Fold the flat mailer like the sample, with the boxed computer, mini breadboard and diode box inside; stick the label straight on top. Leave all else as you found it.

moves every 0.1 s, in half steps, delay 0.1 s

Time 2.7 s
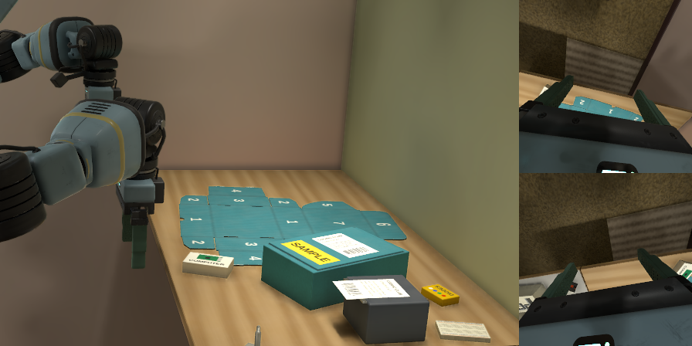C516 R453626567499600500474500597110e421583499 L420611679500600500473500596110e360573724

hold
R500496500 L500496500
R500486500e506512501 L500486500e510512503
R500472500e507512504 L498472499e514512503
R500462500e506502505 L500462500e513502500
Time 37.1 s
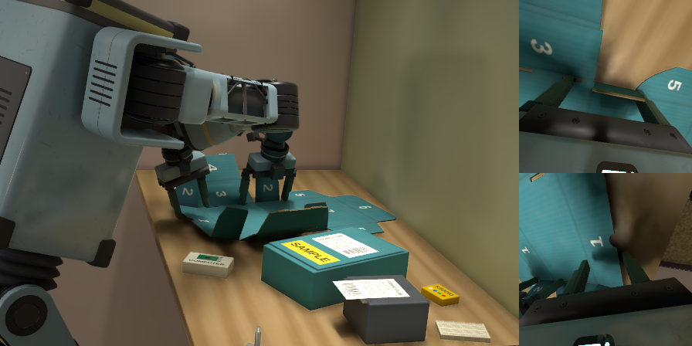C516 R470655711528595514415531457060e510580655 L511660755488597523589500546110e444582736

R518472509510500480500 L497520501
R523460512507500485500
R534456518505500491500
R541462520502500497500
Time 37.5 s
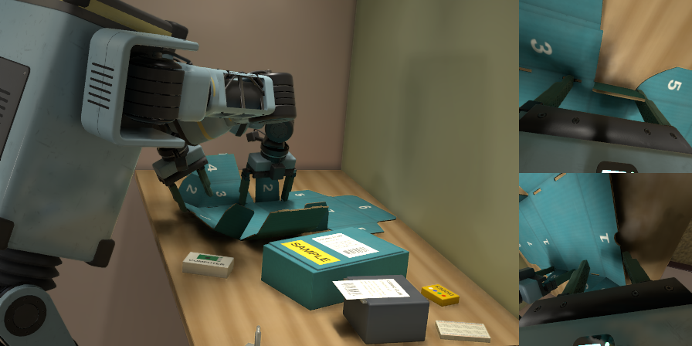C516 R472649713539590520420544458061e508576657 L511660755488597523589500546110e445583735

R545474523495502509500
R545488523488502521491e527488479
R540506519485500528500e523502477
R530522516486500531489e517518480
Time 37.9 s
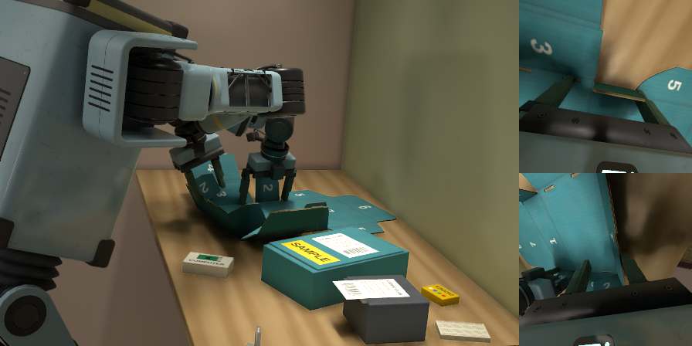C516 R480645717527595513415530456052e514573653 L511660755488597523589500546110e445583735

R516536508486500531500
R508544502484500530492
R500544500486500527500
R495540497489500522489
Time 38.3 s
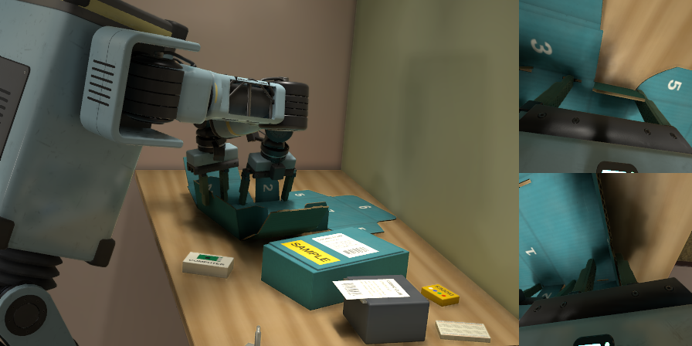C516 R481653717506600502411506455036e514580651 L511660755488597523589500546110e445583735

R492530498494500513500
R496518500
R498510499
hold
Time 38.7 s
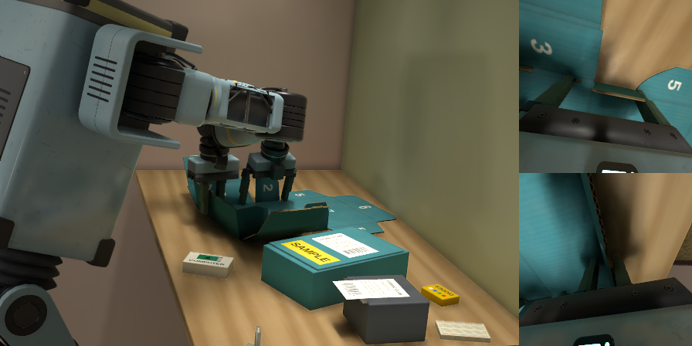C516 R479657716500600500411500455026e514583650 L511660755488597523589500546110e445583735

hold
R505502503500500500474
hold
hold
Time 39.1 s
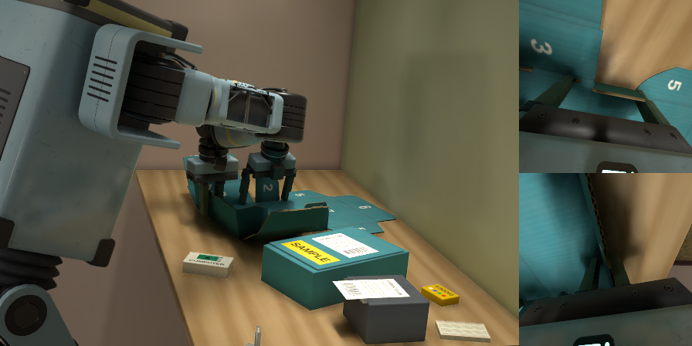C516 R479657716500600500411500455016e514583650 L511660755488597523589500546110e445583735

hold
hold
R497502498
hold
hold
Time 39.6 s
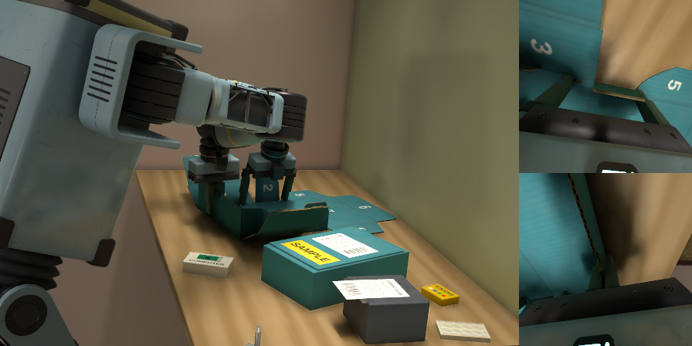C516 R480657717502600501411502455002e514583650 L511660755488597523589500546110e445583735

R497510498 L495504504487502494500
R497518498 L494490506473502486500
R497520498 L489482507468500483500
L484478504472500485500
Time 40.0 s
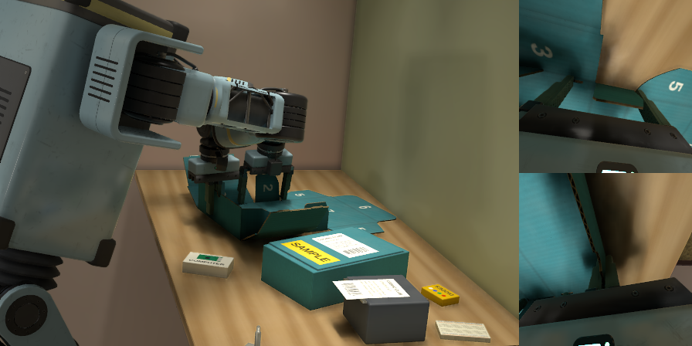C516 R480657717501600501411502455002e514583650 L510658756494599511589500546110e441582740

L482482499482500491500
L485484493
L485484491e482482522
L482480491499500502494
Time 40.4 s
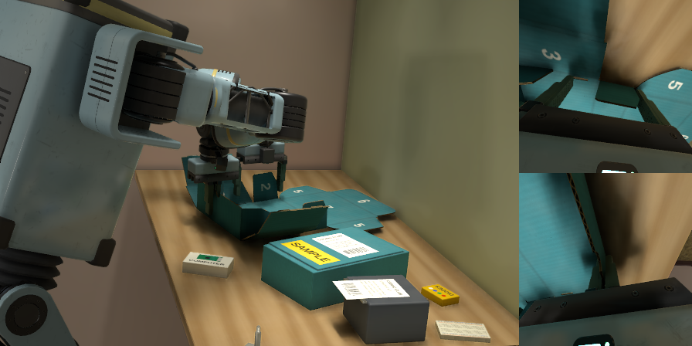C516 R480657717501600501411501454002e514583650 L507653755502600501589498546110e432579751

L477478491
L474474489498500503492
L469476486
L462478482498500508493
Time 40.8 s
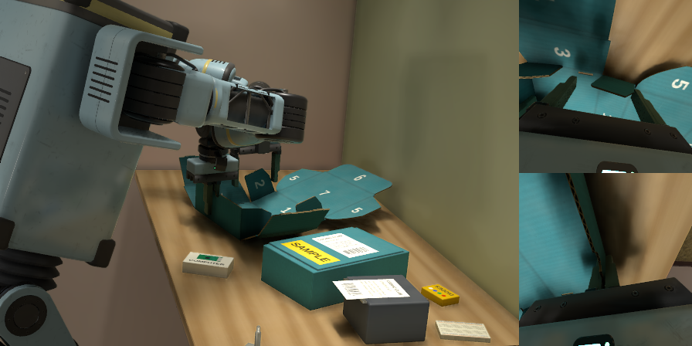C516 R479657717500600501412501453002e514584650 L503646754503600501589496546099e426575756

L455484477
L452490475
L449500476
L449506476
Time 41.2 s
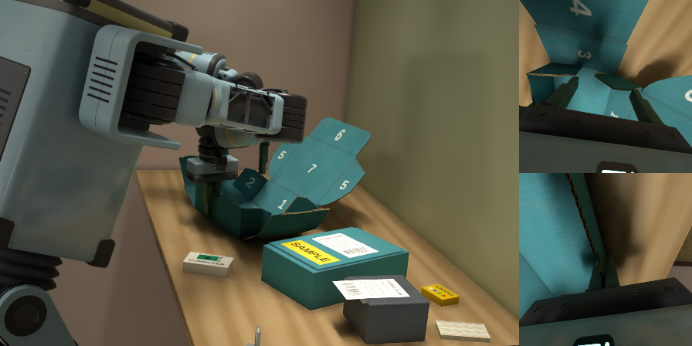C516 R479657717500600501412501453002e514584650 L496642750502600501589497546093e421572760

L452516478e472498516
L461522483
L475524492
L488526497497500505484
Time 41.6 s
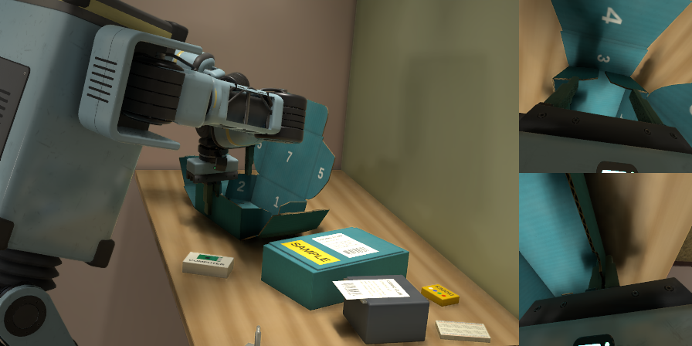C516 R479657717500600501412501453002e514584650 L488642746502600501589497546092e415571764

L495526501
hold
L505522508
hold
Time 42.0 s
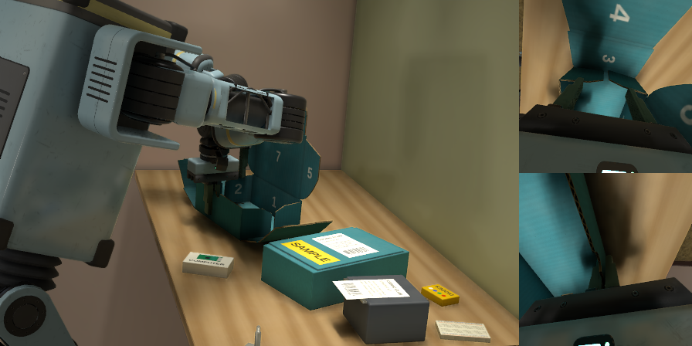C516 R479657717499600500412500453002e514584650 L487643745500600500589500545076e414572764

hold
hold
hold
R504510500498502499528
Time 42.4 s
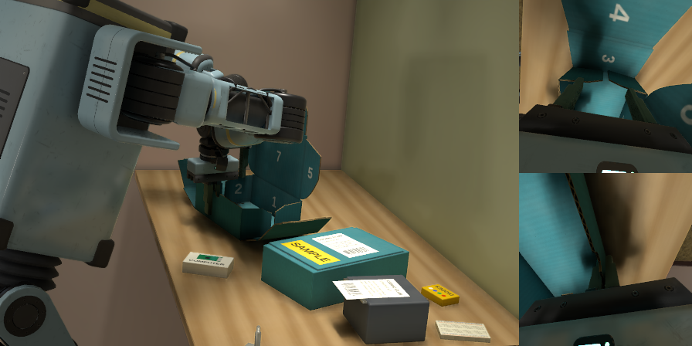C516 R479657717500600500412500453002e514584650 L487643745501600500589499546076e414572764

R504500500
R503474502
R502454501502506501500e511466497
R500436496502518501500
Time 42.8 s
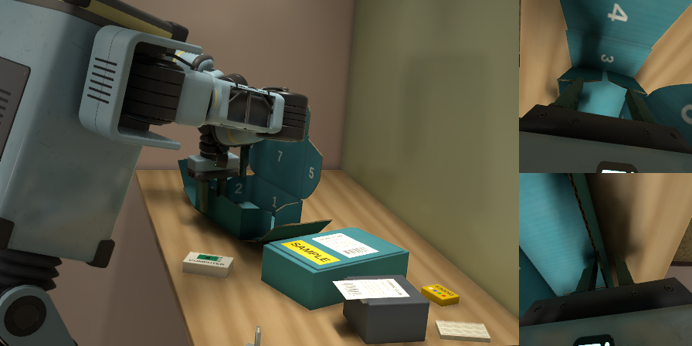C516 R480653716500600500411500455030e515581650 L487643745502600500589498545076e414572764

R500422488501532503490
R504426479501538503500
R512436472501538503500
R529462457500538504500
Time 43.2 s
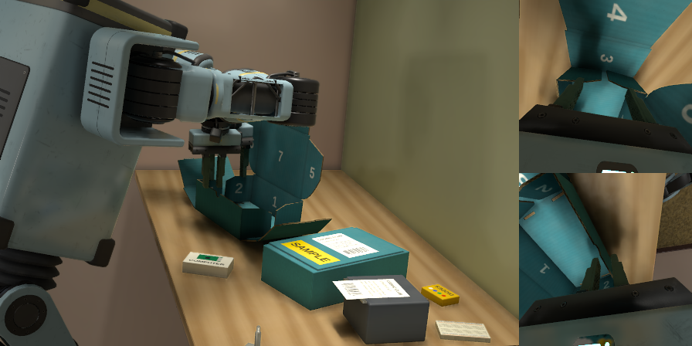C516 R480638712499600501403500475020e519575647 L487643745502600501589498545076e414571764

R544486440500540504500e549490439
R553500432500540504500e551494428
R554500430501538503500
R554500430499538502500
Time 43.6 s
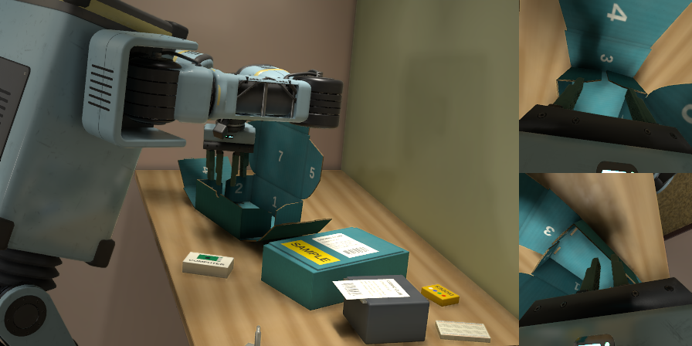C516 R489634699497600502400497505020e529572635 L487643745502600501589498545076e414572764

R553500432498538503500
R553500432500538504500
R554500430501538503500
R554500430501538503500e522492410
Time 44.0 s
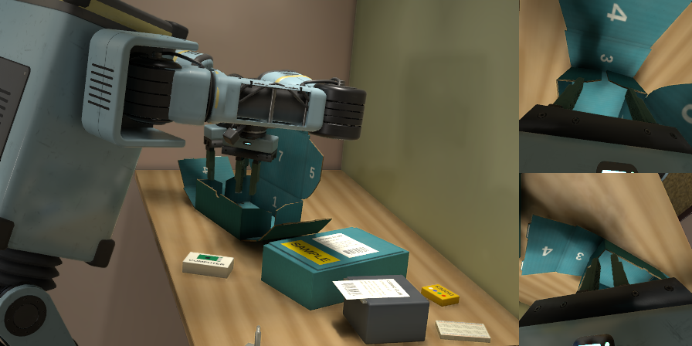C516 R501634682496600504407495536020e538572611 L487643745502600501589498545076e414572764

R555500433500538504500e515490411
R557502434498540503500
R559504438499540502488
R565508446501538503500
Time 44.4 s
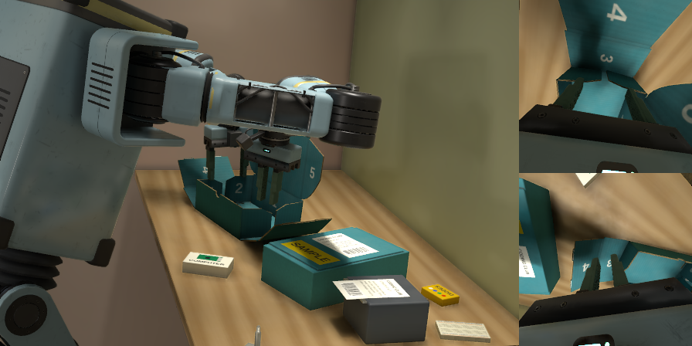C516 R511633669496600505420493559020e540571597 L487643745502600501589498545076e414571764

R574510456501538503500
R578514463499538502500
R579520471501538503500
R565540481504530505500e494508464
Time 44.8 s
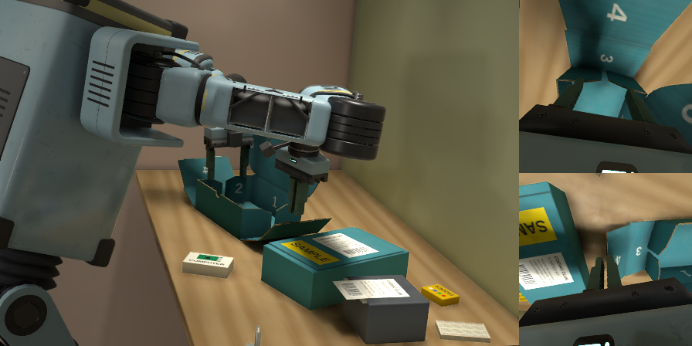C516 R527635659496600507440492579007e540571581 L487643745502600501589498545076e414571764

R543560491508520507500e494516475
R519564500510510506500
R506554506509502505500
R500534507505500503500
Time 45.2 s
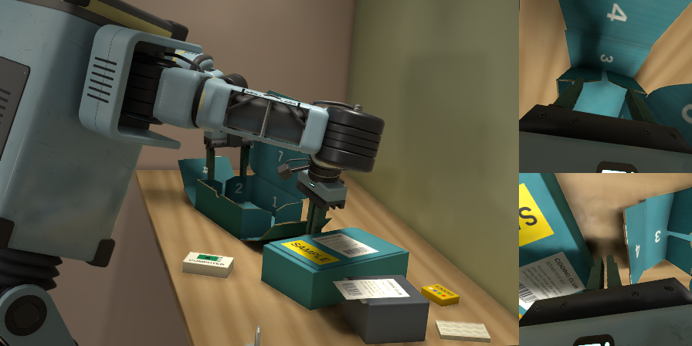C516 R534647657492599514451484586007e538575575 L487643745502600501589498545076e414571764

hold
R501502503
hold
hold
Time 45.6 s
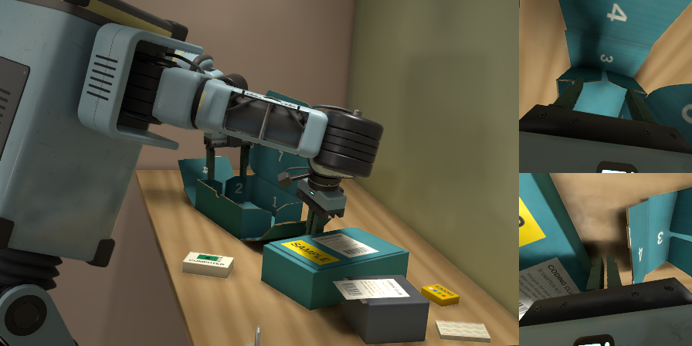C516 R534649657492598515452482586007e538577575 L487643745502600501589498545076e414571764

hold
R502502504
R504504505
hold
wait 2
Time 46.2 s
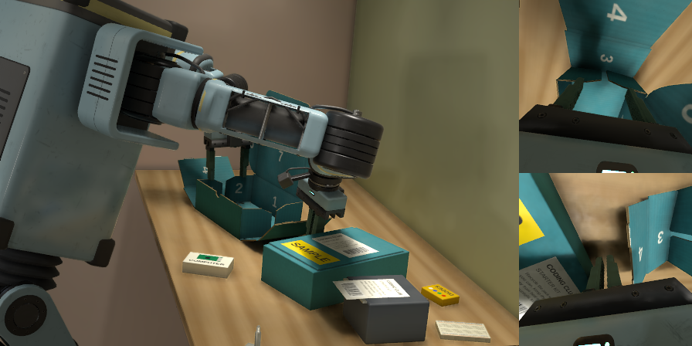C516 R534650658492598515451482586007e538577575 L487643745502600501589498545076e414571764

R490502520512500507513
R479502539524500515500
R474502547529500518500
R475500548530500516500
